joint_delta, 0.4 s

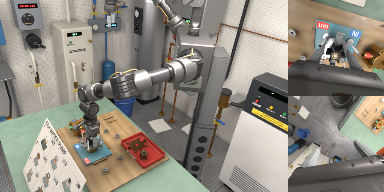R joints 141 7 -141 64 -85 62 125, 573 -241 543, 0 0 -100, 0 100 0, 110. L joints 91 45 -120 85 -61 3 -8, 539 411 84, 0 0 -100, 67 -74 0, 70. Torso joints 885. Base. Camera 235 1295 909, 4 -86 -51, -99 -9 7

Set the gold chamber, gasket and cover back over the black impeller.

R500501501501500499501500 L522508506518479505507500
